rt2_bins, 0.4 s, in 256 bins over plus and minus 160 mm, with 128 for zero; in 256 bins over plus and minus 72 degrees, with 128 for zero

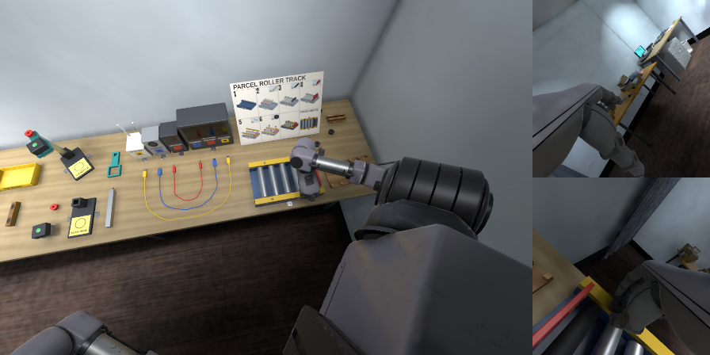R 168 -383 79, 0 1 -100, -76 65 0, 29, tips 15 24 124, 22 69 125, 5 68 125, -11 40 66, -27 38 59. L 436 496 297, -26 37 -89, 11 -91 -41, 96, tips 15 12 123, 26 -105 124, 5 -106 125, -16 -106 122, -40 -102 103. Base. Head -60 68. Camera 189 -49 924, 19 -32 -93, -87 -50 0

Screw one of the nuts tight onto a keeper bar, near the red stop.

0 127 128 128 128 128 98 194 128 127 128 128 124 128 128 125 128 128 128 128 128 128 128 128 128 128 128 128 128 0 128 128 128 128 128 128 128 128 128 128 128 128 128 128 128 128 128 128 128 128
